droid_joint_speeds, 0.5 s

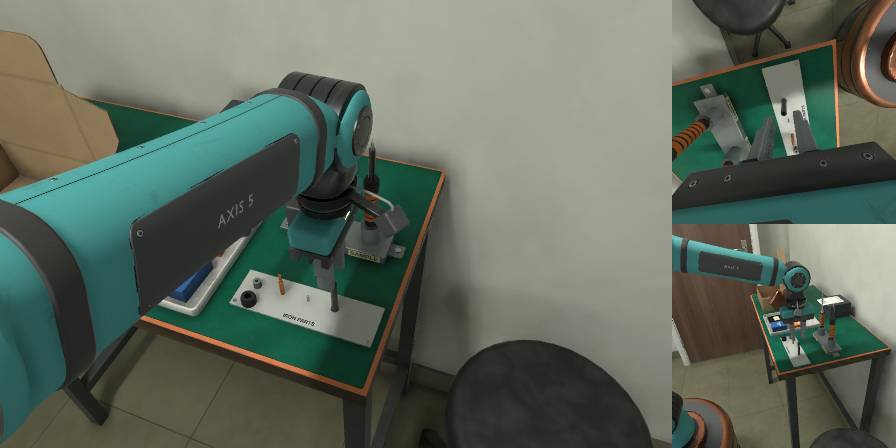R joints 8 -1 109 0 72 -93, 627 -85 86, 0 -1 -100, -100 10 0, 26. Camera 238 -217 582, 67 21 -71, 27 -96 -3

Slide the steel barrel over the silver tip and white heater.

[0.00, 0.02, 0.08, 0.00, -0.10, 0.00, 0.76]
